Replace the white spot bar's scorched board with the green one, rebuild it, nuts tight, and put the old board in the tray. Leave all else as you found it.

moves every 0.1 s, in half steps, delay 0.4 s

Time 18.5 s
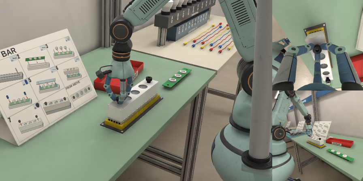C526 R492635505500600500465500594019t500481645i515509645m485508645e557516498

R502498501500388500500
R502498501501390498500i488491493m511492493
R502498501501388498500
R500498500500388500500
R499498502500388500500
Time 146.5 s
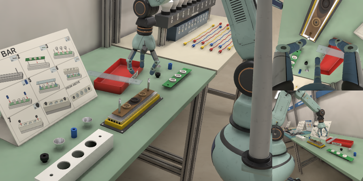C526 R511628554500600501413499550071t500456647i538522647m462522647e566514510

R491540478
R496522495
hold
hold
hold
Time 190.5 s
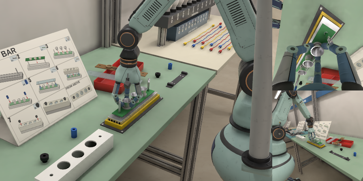C526 R498645515500600500414500550024t500479646i517510646m483510646e555517502

Rt500492500
Rt500494500
hold
hold
hold
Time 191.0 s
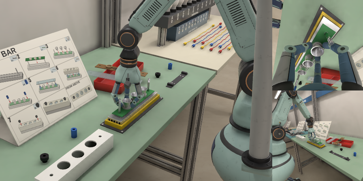C526 R498645515500600500413500550037t500472646i523513646m478513646e555517502

R500474500
R500450500
R500438500
R498440499t500504500i497498500m504498500
R484446488500496500500
R465456473500488500500
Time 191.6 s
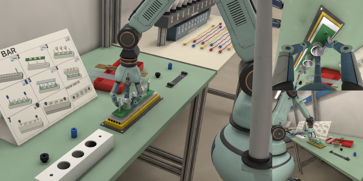C526 R498643515500600500413500550047t500468646i528516646m473516646e556517502

R438480450498480499500t500504500i497498500m503498500
R415506433498476499500i497498500
R405522427500474500500i497498499m503498499
R403530426500472500500i498499500m501499500
R404534424499472502500t500502499i498499499m503498499
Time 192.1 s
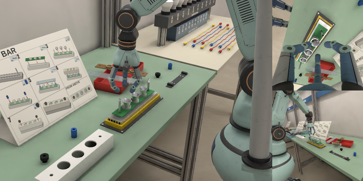C526 R494628512499600500411499546040t500472646i525515646m476514646e563513499

R406538425499472502500t500500501i500500501m500500501
R419544435499472502500t500502499i498499499m503498499
R433548446500472503500
R457546467500478503500t500499500i500500501m499500500
R478538483499484502500m498501501
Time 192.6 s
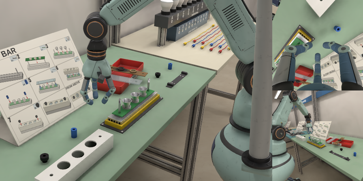C526 R470633493501600500403501523034t500475646i522513646m479512646e543524494

R494522495499492502500
hold
hold
R499500502
hold
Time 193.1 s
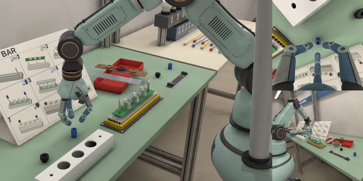C526 R455644481501600500400501501032t500476646i521512646m480512646e529537488

hold
hold
R501516498
R501532498
R503536500
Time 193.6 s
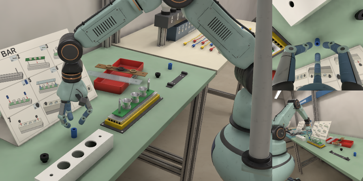C526 R455645481500600500400500500034t500475646i522513647m479512646e529537488

R502530501
R500528500
R498522499
R500514500
hold
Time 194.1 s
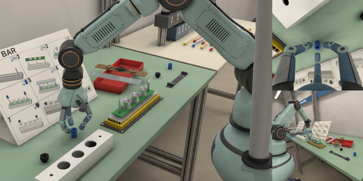C526 R455651481500600500400500500034t500475646i522513647m479512646e527539488

R500500500
Rt500505500i494497500m505497500
Rt500511500i489494500m510494500
Rt500511500m510494500
Rt500501500i497498499m502499499
Rt500504498i493496496m506497497
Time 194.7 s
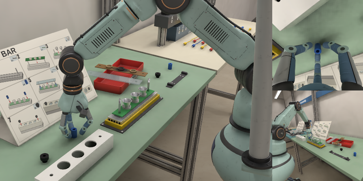C526 R455655481500600500400500501034t500475646i522513647m479512646e525541488

Rt500506497i491495495m508495495
hold
hold
Rm507496497
hold
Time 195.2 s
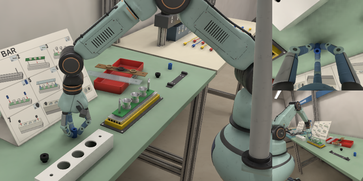C526 R455655481500600500400500500017t500482646i514508647m486508646e525541488

hold
R500494500
R502482501
R509450504
R520420513
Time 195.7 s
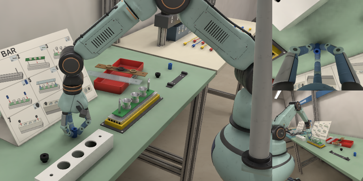C526 R455655481500600500400500500014t500484646i512508646m487507646e525541488

R544406528i494495496
R569416545
R589430558
R600446564
R600458564
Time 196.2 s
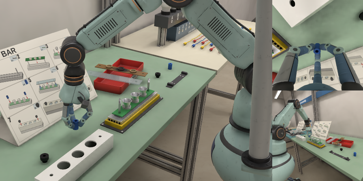C526 R457645482500600500400500500014t500484646i512508646m487507646e530535489

R594468562
R574490549
R554508534
R527518518
R508518506
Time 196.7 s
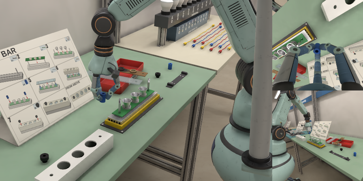C526 R480627497499600500400499500014t500484646i512507646m487507646e554517495

R500514500
hold
hold
hold
hold
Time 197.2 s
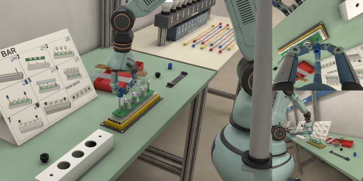C526 R492628505500600500400500501014t500484646i512507646m487507646e561513497

R500502500
R500504500
R500508500
R500510500
R500510500t500506497i494495497m507495496
R500506500
hold
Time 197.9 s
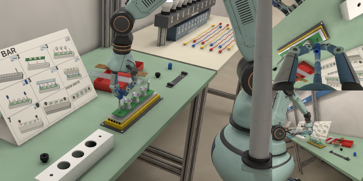C526 R492629505500600500400500501014t500484646i512507646m487507646e561514497

hold
R500518500
R500536500
R501544498
R501544498
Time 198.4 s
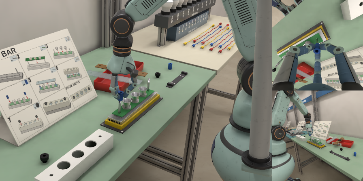C526 R492631505500600500400500501014t500483646i513507646m487507646e560514498

R501540498
R501534498
R501520498
hold
hold
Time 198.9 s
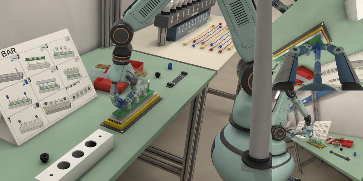C526 R492640505500600500400500501014t500484646i513507646m487507646e554517498

hold
R500500500500498500500t500503499i497498499m503497499
Rt500499500i499500500m500499500
Rt500498500i502501500m498501500
Rt500496500i504502500m497502500
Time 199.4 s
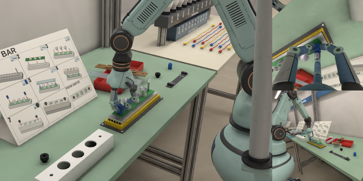C526 R492644505500600500400500501014t500484646i513507646m487507646e552519499

Rt500493500i508504500m493504500
Ri508504500m493504500
Rm495503500
hold
R500496500
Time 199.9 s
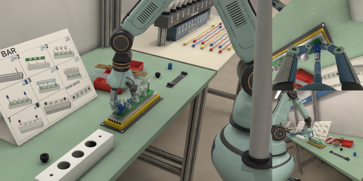C526 R492644505500600500400500500019t500482646i514509646m485508646e552519499

R500476500
R500454500
R500442500
R502440504
R510442523500496500500
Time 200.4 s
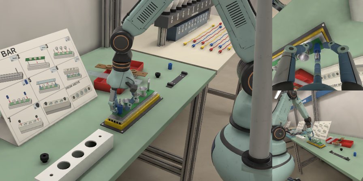C526 R492644505500600500400500500033t500475646i522513646m479512646e552518499

R522448547500490500500
R536468581498482499500
R547490606500478497500
R552504620501476498500
R554512620501474498500
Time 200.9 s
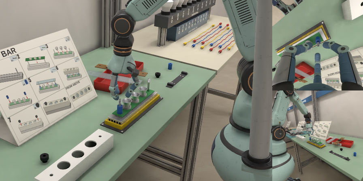C526 R493630507499600500400499499033t500475646i522513646m479512646e561514498

R556514618503474500500
R554514620503474500500
R553514621501474498500
R553514619501474498500
R554514620504474498500
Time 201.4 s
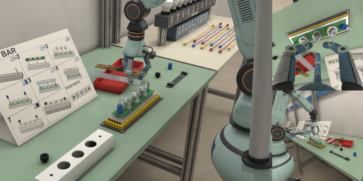C526 R505626534500600499402499479033t500475646i522513646m479512646e567512504

R553514619504476498500
R554514620503476500500
R555516623501474498500
R553516621501474498500
R553516621503474500500
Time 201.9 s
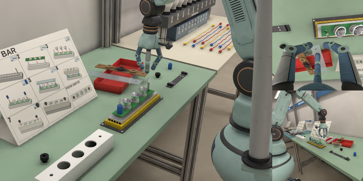C526 R519630566500600499410499456033t500475646i522513646m479512646e566515515

R553514619503476500500
R554514617503476500500
R553516619503474500500
R553520619501474498500
R549528611501474498500
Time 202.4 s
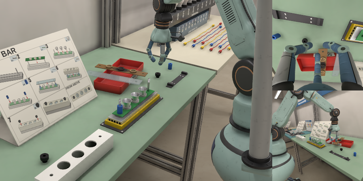C526 R533633598499600499423499436033t500475646i522513646m479512646e566524533

R541536594503476500500
R527540561503480500500
R513538533503486500500
R503524512
R500510503503498500500
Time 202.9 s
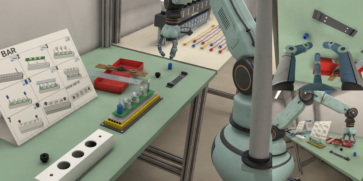C526 R547638629500600498441499419033t500475646i522513646m479512646e569540554

hold
hold
hold
R499516502
R499532502
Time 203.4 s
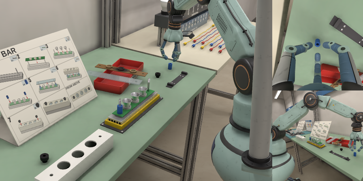C526 R551645638500600500450500413033t500475646i522513646m479512646e571548561

R499536502
R500532500
R500528500
R500524500
R500514500
